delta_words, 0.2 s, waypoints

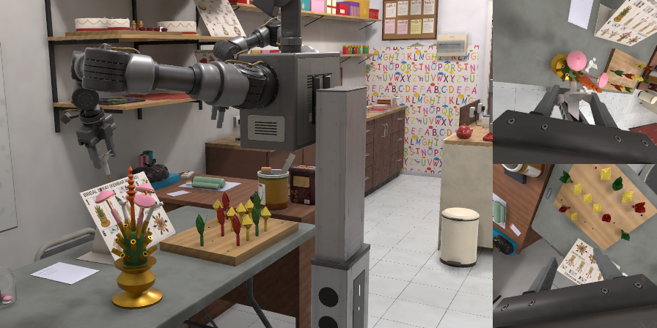R -123 270 2312, -17 94 28, 32 32 -89, 68. L -416 297 1660, 10 93 36, 45 -37 81, 57. Base. Camera 769, 0 19 98, 100 2 0

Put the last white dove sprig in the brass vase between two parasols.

R right 0 tipaway 0 L right 15 down 50 near 8 tipnear 1 ccw 4 tipright 3 close 10 B500500500
